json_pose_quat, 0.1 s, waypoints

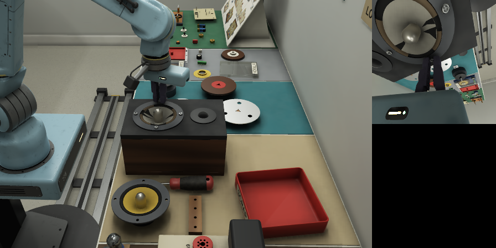R 469 -27 144, 0 0 -100, -95 33 0, 7. Base. Camera 570 -805 641, -3 80 -60, 100 4 -1
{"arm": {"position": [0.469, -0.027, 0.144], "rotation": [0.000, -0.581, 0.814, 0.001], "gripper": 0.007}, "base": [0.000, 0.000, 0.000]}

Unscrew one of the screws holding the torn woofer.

{"arm": {"position": [0.469, -0.029, 0.144], "rotation": [0.000, -0.810, 0.587, 0.001], "gripper": 0.005}, "base": [0.000, 0.001, 0.000]}
